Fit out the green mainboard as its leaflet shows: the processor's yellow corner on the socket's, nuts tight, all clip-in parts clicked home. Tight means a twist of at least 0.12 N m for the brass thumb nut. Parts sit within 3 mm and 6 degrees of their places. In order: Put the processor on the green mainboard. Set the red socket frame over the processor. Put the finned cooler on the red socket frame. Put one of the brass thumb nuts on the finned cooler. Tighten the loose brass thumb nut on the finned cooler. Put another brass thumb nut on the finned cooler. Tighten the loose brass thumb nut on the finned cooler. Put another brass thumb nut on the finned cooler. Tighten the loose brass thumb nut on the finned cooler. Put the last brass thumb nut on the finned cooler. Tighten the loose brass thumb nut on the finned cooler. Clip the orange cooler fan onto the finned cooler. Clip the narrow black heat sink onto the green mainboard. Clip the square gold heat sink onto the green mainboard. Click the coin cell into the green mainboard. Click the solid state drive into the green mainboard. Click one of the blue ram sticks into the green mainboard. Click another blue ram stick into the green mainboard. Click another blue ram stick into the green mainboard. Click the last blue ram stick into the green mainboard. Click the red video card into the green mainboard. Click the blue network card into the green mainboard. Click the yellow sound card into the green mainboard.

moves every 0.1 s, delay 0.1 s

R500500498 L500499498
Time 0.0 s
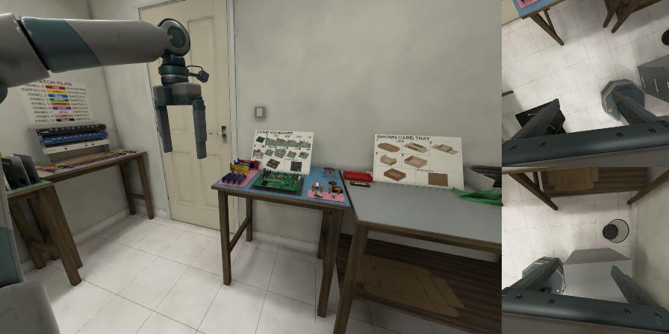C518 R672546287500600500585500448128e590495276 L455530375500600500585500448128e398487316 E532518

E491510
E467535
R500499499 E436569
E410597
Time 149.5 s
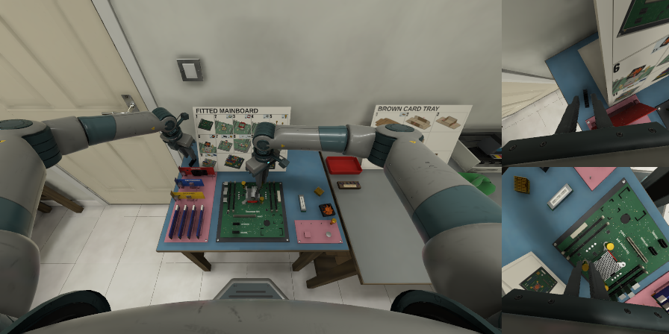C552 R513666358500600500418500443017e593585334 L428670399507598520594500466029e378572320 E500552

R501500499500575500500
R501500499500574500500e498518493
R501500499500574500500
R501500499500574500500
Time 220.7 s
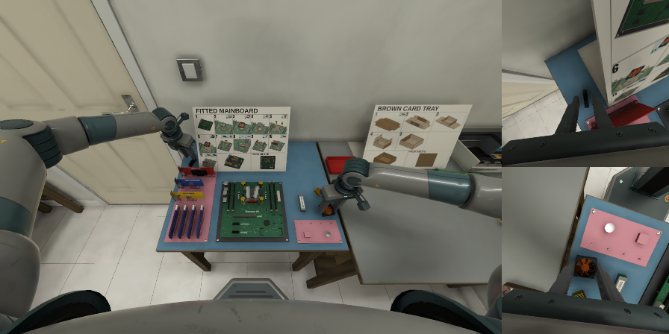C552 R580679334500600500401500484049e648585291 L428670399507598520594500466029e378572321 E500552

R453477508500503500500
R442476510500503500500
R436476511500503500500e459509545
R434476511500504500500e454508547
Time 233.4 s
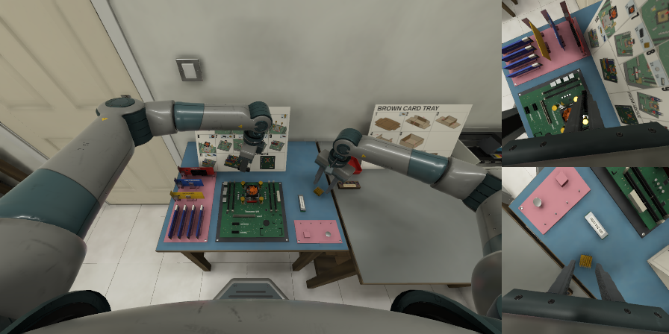C552 R578671356500600500434500575050e640590300 L495652365479598503518501598011e428574341 E500552

L511547496501490499500
L504537498
L501522499
L500510499
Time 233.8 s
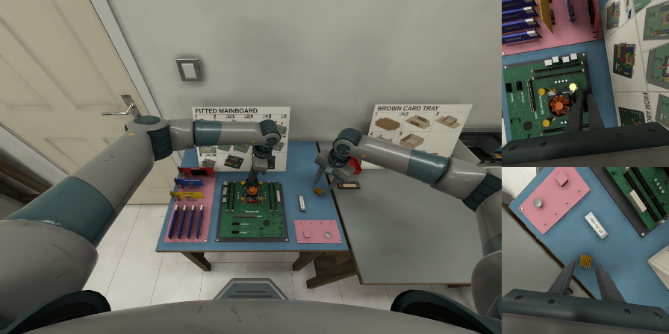C552 R578671356500600500434500575050e640590300 L502670364480598500500500600010e436585339 E500552

L499503499
hold
hold
hold
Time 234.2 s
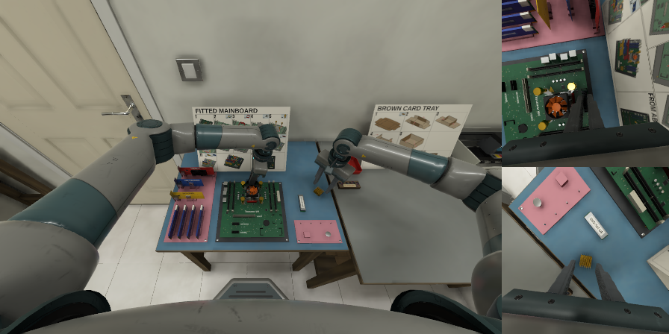C552 R578671356500600500434500575050e640590300 L502671364480598500500500600010e436586338 E500552

hold
hold
hold
L498499499
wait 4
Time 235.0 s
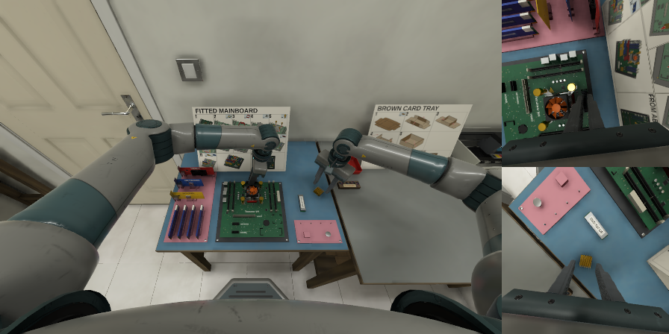C552 R578671356500600500434500575050e640590300 L501671364480598500500500600010e436586338 E500552

L500502498500499500500
L500505498
L500508498
L499508499
L499508499
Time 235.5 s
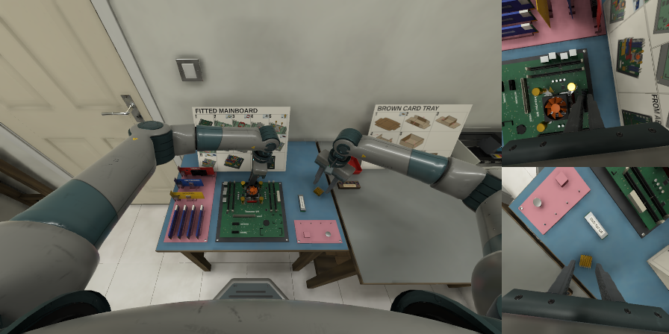C552 R578671356500600500434500575050e640590300 L502673364480598500499500600010e436587338 E500552

L499508499
L499508499
L499510499500500500500
L499511499
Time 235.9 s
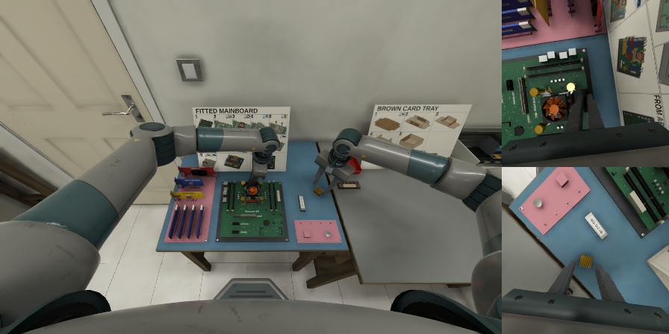C552 R578671357500600500434500575050e640590300 L502675364480598500499500600010e437588338 E500552

hold
L499507498
L499504498
L499500498
L499497498
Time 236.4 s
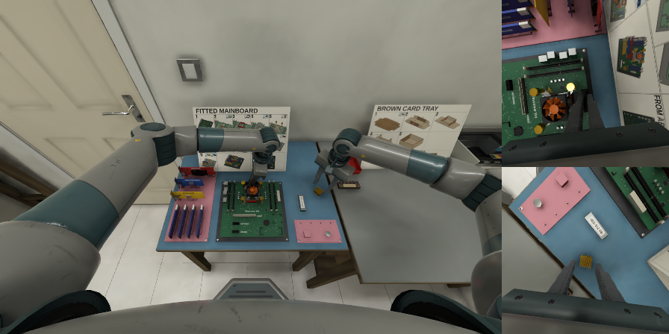C552 R578671357500600500434500575050e640590300 L502675364479598500499500600010e437588338 E500552

hold
hold
hold
L500497498500500500510
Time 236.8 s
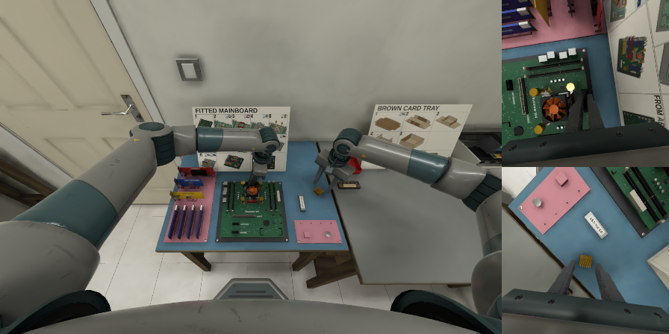C552 R578671356500600500434500575050e640589299 L501674364480598500499500600010e436587338 E500552

L500497498500500500507
hold
hold
L499499500
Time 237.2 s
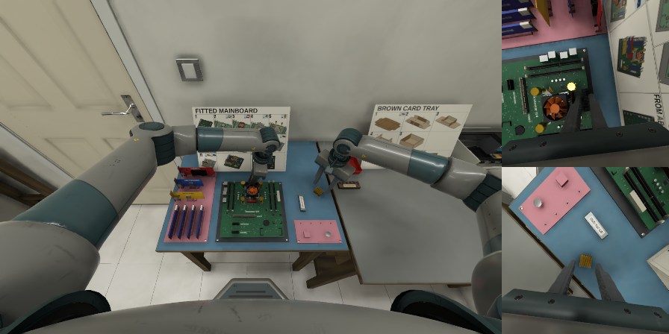C552 R578671356500600500434500575050e640590300 L502674364480598500499500600017e437587338 E500552

hold
hold
hold
L499488499
